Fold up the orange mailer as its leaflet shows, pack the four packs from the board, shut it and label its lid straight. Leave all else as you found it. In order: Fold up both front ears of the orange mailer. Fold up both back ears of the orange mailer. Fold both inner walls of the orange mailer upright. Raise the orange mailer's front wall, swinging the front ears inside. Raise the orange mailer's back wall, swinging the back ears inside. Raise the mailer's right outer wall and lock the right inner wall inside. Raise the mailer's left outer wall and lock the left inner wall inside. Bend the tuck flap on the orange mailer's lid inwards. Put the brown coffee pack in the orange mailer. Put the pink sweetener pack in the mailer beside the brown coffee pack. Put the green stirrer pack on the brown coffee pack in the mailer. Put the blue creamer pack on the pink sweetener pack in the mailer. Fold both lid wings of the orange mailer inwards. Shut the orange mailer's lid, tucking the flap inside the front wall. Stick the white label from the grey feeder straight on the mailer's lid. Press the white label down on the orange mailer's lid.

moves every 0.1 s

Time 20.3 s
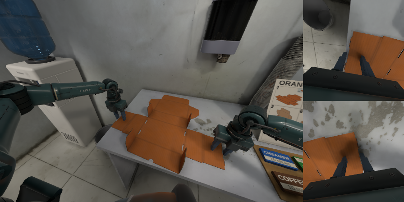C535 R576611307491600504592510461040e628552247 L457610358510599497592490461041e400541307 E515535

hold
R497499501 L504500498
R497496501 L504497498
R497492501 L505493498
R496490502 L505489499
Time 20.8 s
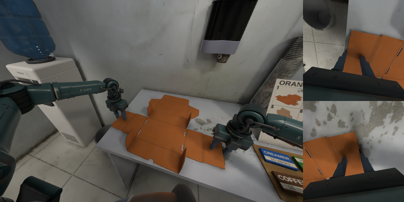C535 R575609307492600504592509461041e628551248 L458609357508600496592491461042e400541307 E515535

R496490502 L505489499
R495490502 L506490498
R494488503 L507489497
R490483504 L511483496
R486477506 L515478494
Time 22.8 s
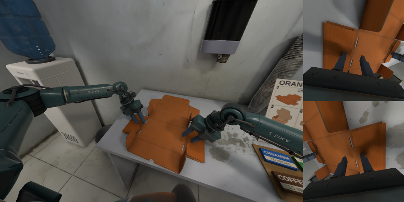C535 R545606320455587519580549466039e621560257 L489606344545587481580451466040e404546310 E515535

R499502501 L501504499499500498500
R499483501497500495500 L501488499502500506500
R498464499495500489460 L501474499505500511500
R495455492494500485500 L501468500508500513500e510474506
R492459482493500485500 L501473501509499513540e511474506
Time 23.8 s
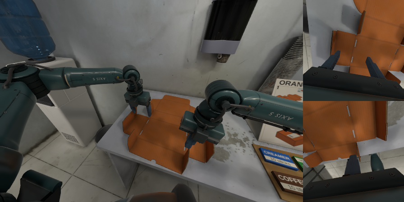C535 R534586297487599501591512461000e612543272 L491589346513599509591491460084e412531314 E515535

R479496454493499492500 L502517503510499509500
R482505460494500493500 L501530501
R486513468495500494500 L501535500502500502500
R491512480 L500525500
R496505493498500499500 L500509500
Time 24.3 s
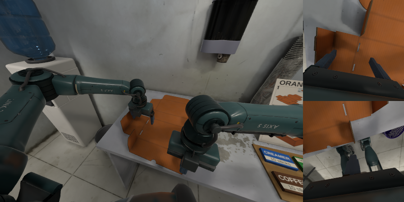C535 R526589281497600493592500461000e603542279 L491602347506599516592500461100e417535317 E515535

L500500500
hold
R501503500 L500502500e498505499
R505517499500499500500 L504512498
R509531498 L507522497500499500500
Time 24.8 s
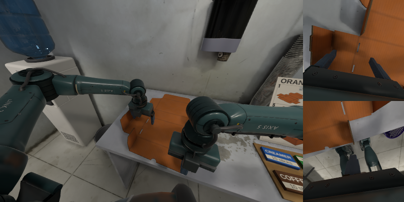C535 R528592280497600492592500461000e603542279 L492603346507599516592500461100e417535317 E515535

R508530499 L506523498
R504520501 L502518499
R501513502 L500514500
R502510504 L499517500
R504502510 L499518500
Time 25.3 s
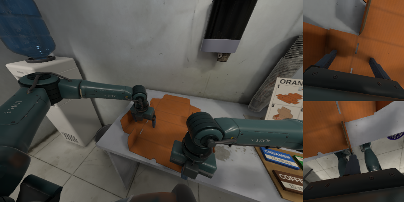C535 R530601282497600492592500461000e605549278 L494608347508598517592499461100e419538318 E515535

R506492517
R507484520
R507480520
R509481522
R510483525
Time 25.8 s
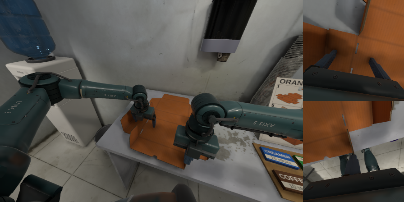C535 R533593289497600491592500462000e607545277 L494608347508598517593499462100e419538319 E515535

R511487528501500500500
R511492530
R512498530
R512503531
R512509530
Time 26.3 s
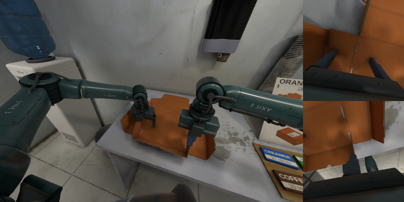C535 R539588304496600492592500462000e608542277 L494608347508598517593499463100e419538319 E515535

R511514529
R511518527
R510519524
R507516515
R503512505
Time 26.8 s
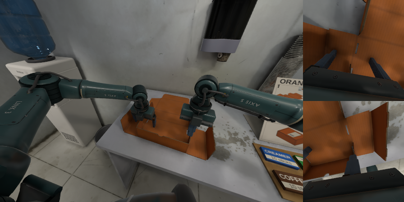C535 R543591315497600493592501461000e606544277 L494608347507598517593499463100e419538319 E515535

hold
hold
R503509503498498500500
R505509506498497500500
R504508505
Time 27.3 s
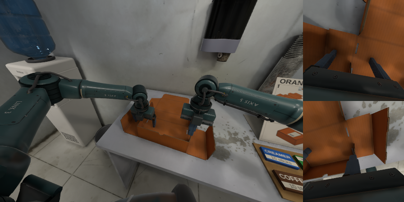C535 R544592317496600492593500463000e606544277 L494608347507598517593499463100e419538319 E515535

R502506503
hold
hold
L498517499504501499500
L498515499509500498500
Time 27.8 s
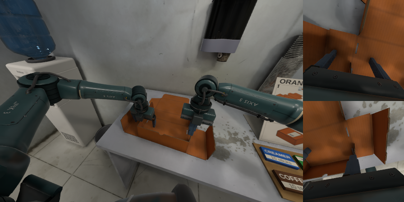C535 R544592317496600491593500463000e606544278 L494608347509598520593499463100e418538318 E515535

L498514499511500497500
L498513499511500497500
L498512499511499497500
R502503503501500499500 L498511499510499497500
R504489509 L498511499506499498500
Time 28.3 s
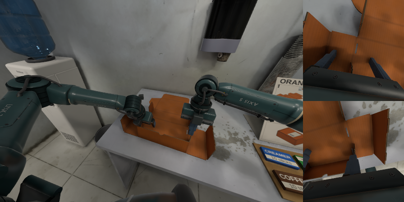C535 R545591317497600492593500463000e606544277 L494607347517589542593499463100e412539315 E515535

R506475516502500499500 L498512499
R509477528504500499500e492483506 L498513499
R514489540504499498500
R517498546504500498500 L498514499
R517500547505500498500
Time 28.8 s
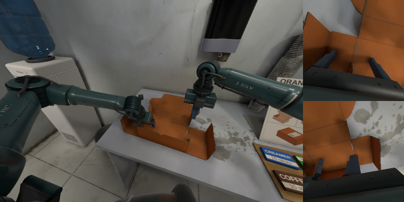C535 R552583334499600497593500463000e602539280 L494607346517589542593499463100e412539315 E515535

R517500547505500498500 L498515499
R518500548505500498500
R517500548505500498500 L498516499
R517502546505500498500
R514512539505500498500 L498517499
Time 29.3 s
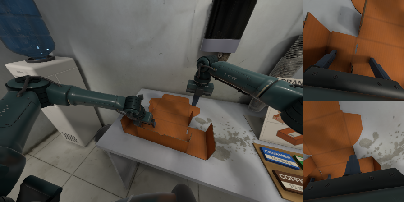C535 R560583356502600505593500464000e591537287 L494607347517589542593499463100e412539315 E515535

R511522530504500499500
R506519518
R502509508
hold
hold
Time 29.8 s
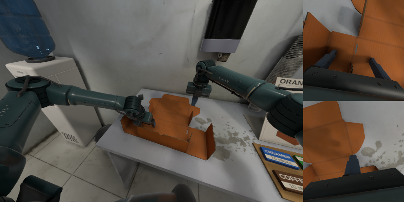C535 R563588364503600508593500464000e586539289 L494607347517589542593499463100e412539315 E515535

hold
hold
R500503502
hold
R499503502
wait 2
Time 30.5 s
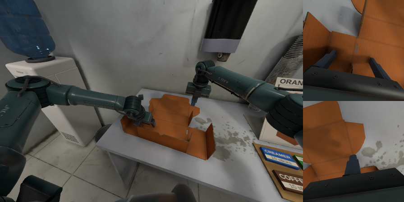C535 R563589364503600508593500464000e585540289 L494607347517589542593499463100e412539315 E515535

R500514500
R499526499
R499532497
R498528495
R496512490
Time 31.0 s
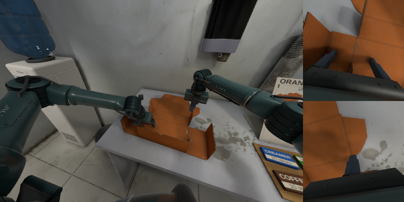C535 R562600362503600508593500464000e587545288 L494607347517589542593499463100e412539315 E515535

R494495485502500499500
R493483483506500497500
R493482482509500496500
R491484479509500496500
R491485478509500497500
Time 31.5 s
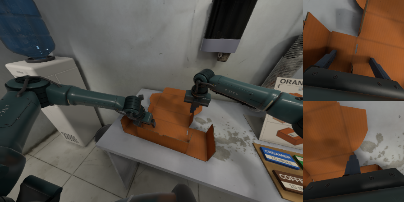C535 R559594355508598519593500464000e599541282 L494607346518589542592499462100e412539315 E515535

R490488476509499497500
R490492475509499497500
R489497474508500496500
R489502474507500497500
R489508473504500498500
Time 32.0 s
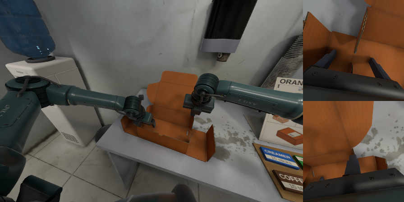C535 R554587341515591539593500464000e607538277 L494607346518589542592499461100e412539315 E515535

R489513472
R490517473
R491519476
R495515486
hold
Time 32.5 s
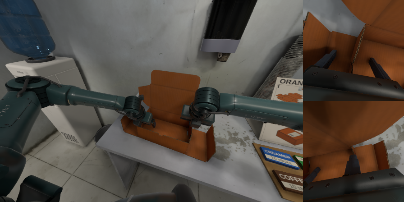C535 R549591330515590542593501464000e609540275 L494607346518589542592499461100e412539315 E515535

R499509496
hold
hold
R499509497
L497517499499497501460
L497512499499498501460
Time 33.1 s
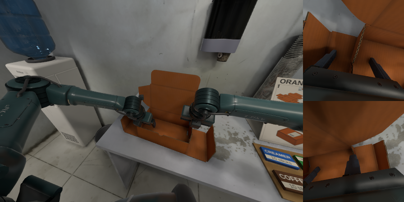C535 R549591330515590542593501464000e609540275 L494607346518589542592499461100e412539315 E515535

L497507499500500501460
L497506499500500501460
L498506500500500501460
L497506501501500500460
L497506501501500500460
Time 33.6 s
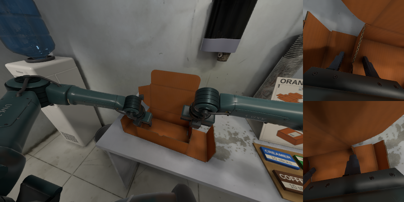C535 R549591329515590541593501464000e609540275 L494607346518590540592499461056e411539315 E515535

L498506500501499500460
L498506500500499501460
L498506500500500500466
hold
L497506501501500500500
